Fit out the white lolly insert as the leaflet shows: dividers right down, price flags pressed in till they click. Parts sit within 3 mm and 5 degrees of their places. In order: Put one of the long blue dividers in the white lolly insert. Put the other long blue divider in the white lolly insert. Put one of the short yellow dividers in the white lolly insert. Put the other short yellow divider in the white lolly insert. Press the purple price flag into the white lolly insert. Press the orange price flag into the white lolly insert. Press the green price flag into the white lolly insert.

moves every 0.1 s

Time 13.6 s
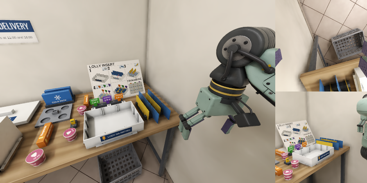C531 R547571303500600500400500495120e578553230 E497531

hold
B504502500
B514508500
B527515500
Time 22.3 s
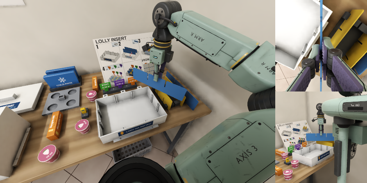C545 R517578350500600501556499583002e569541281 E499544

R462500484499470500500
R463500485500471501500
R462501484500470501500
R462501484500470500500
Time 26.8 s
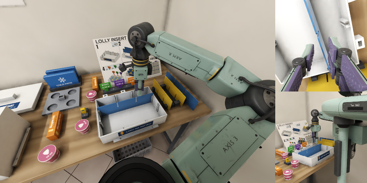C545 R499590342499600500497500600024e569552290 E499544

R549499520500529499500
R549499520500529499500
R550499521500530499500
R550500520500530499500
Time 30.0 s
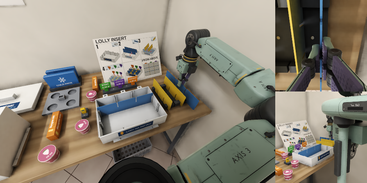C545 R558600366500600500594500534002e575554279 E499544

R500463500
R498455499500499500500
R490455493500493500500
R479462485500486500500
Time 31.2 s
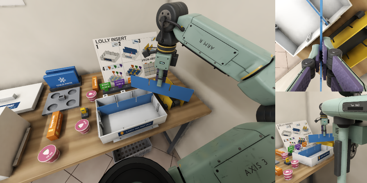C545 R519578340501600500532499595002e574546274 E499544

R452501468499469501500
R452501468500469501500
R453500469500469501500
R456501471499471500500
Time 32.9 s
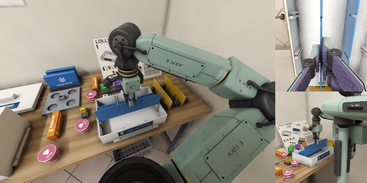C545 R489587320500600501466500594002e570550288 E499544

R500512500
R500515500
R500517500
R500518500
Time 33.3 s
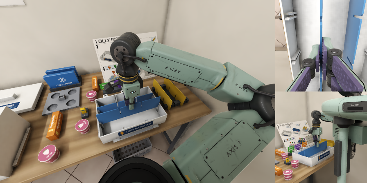C545 R489593320500600501466500594002e571553288 E499544

R500518500
R500516500
R500514500
R500510500
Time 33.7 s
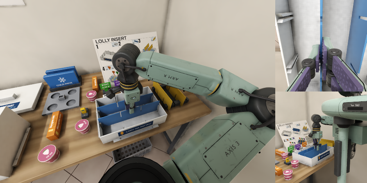C545 R489600320500600501466500594002e572557288 E499544

R500507500
hold
hold
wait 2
R500501500500500500518
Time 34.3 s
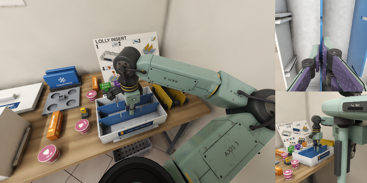C545 R489602320500600501466499594002e572558289 E499544

hold
hold
hold
hold
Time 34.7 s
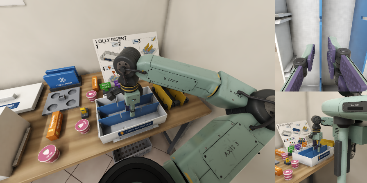C545 R489602320500600500466500594024e572558288 E499544

hold
R500495500
R500485500
R503476502500504500500
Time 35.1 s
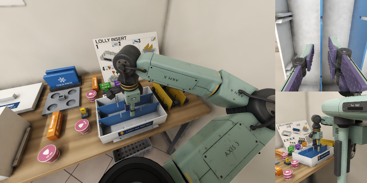C545 R489599320500600501466499594024e572556288 E499544

R508473507500509500500
R515478513500516500500
R522489519500523500500
R526497523500528500500
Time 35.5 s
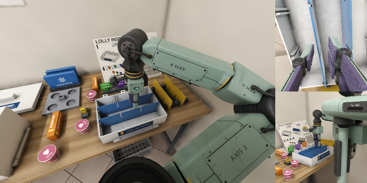C545 R493591324500600501482499598024e572552284 E499544

R527499524500530500500
R527499524500530500500
R527499523500529500500
R527499524500530500500
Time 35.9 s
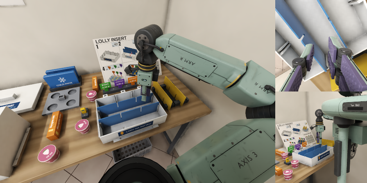C545 R505590334500600500524500597024e574549278 E499544

R527499523500530500500
R526499523500529499500
R527499524500529499500
R527499524501529500500
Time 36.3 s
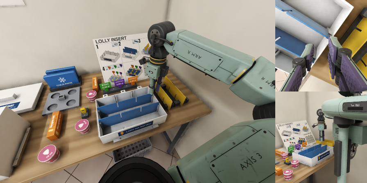C545 R516590344500600499562501578024e573545276 E499544

R526499522501528500500
R524499520500526500500
R520501518500522499500
R516504514501517499500
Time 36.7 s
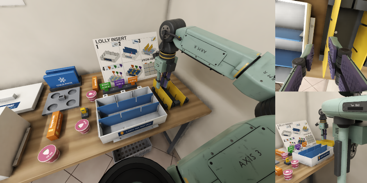C545 R527590354500600499589501545024e572543277 E499544

R510508509501511500500
R506508505500507500500
R502505502
hold
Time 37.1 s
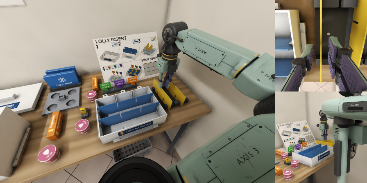C545 R530592356500600499594500534024e572543277 E499544

hold
hold
R500506500
R500512500
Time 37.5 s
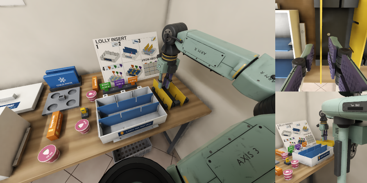C545 R530593356500600500594500534024e572544277 E499544

R500517500
R500518500500500500476
R500515500
R500511500
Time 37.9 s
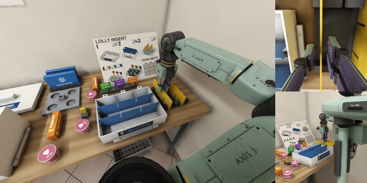C545 R530600356500600499594500534020e573547277 E499544

R500505500
R500502500
hold
hold
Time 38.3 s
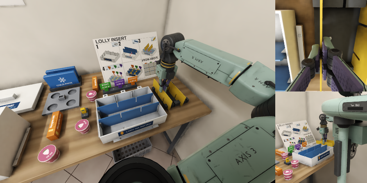C545 R530602356500600499594500534002e574547277 E499544

hold
hold
R500489500
R500477500
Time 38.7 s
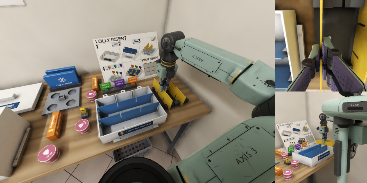C545 R530599356500600500594500534002e573547277 E499544

R500463500
R498456499
R491456494e494491503
R481462486e496494502
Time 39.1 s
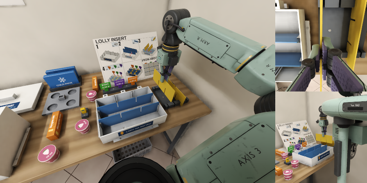C545 R528581355500600500594500534002e571541277 E499544

R469479477
R460493470
R455501467
R454502467e500504506
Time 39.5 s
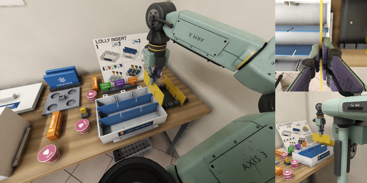C545 R511578342501600500594499534002e569537276 E499544

R458501469e499507511
R465503473
R475507481
R485511489
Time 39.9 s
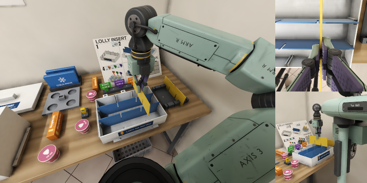C545 R499579333501600500594499534002e568538279 E499544

R494509496
hold
R500500500
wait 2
R500501500
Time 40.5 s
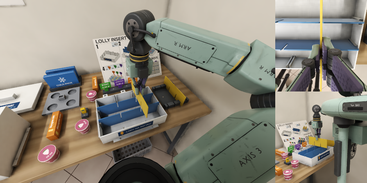C545 R498581332500600500594500534002e568538279 E499544

R499503501
R499506501
R500508500
R501512500
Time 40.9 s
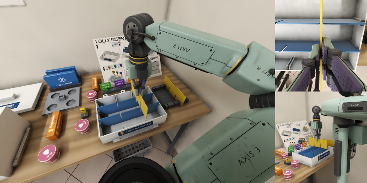C545 R497584332500600499594500534002e569539279 E499544

R500515500
R500519500
R500521500
R500522500500501500500
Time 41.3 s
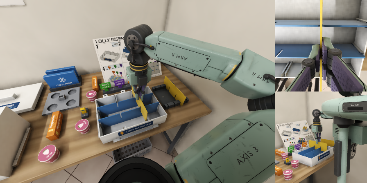C545 R497591332500600500594500534002e570542280 E499544

R500522500
R500519500500500500500
R500516500
R500512500
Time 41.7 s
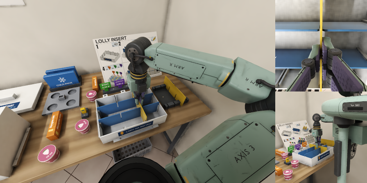C545 R498599332500600499594500534002e571545281 E499544

R500509500
R500504500
hold
hold
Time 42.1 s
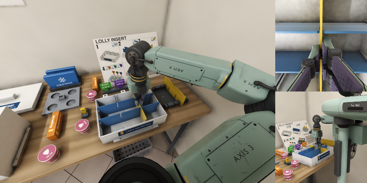C545 R497601332500600500594500534002e571545281 E499544

R500500500
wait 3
R500500500500500500518
hold
hold
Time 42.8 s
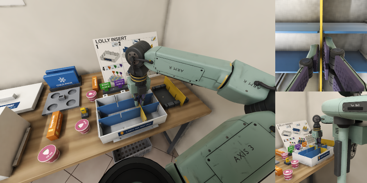C545 R497601332500600500594500534011e571545281 E499544

hold
hold
hold
hold
R500494500
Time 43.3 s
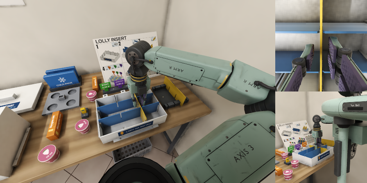C545 R497601332500600500594500534024e571545281 E499544

R500485500
R506477503
R514474507
R526479516
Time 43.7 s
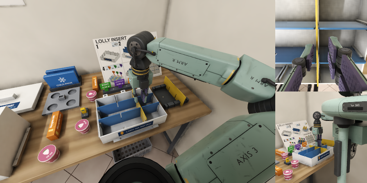C545 R499595333500600500594500534024e571543279 E499544

R537490522
R544497527
R547499528
R545499527
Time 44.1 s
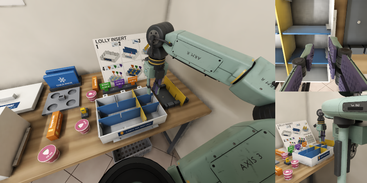C545 R517590344500600499594501534024e574546276 E499544

R547499528
R546499528
R546499528
R541500525
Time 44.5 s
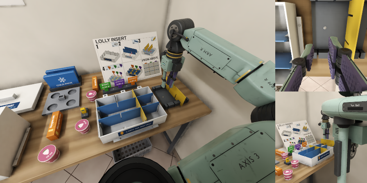C545 R536590355499600499594501534024e575550277 E499544

R537501522
R528504517
R517509512
R508509506
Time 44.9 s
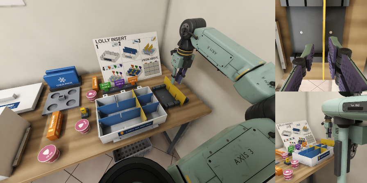C545 R548591362500600499594501534024e575552279 E499544

R503505502
R501501500501500500500
hold
hold
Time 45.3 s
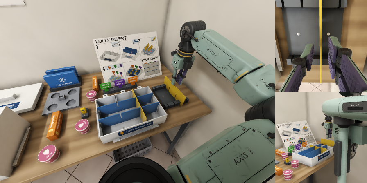C545 R549593363500600500594500534024e575553279 E499544

R499503500
R499509500
R500514500
R500518501500500500476
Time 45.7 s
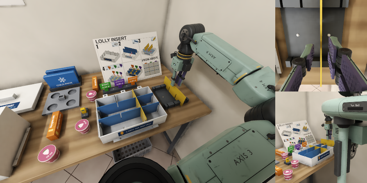C545 R549596363500600500594500534024e576554279 E499544

R500517500
R500513500
R500507500
hold
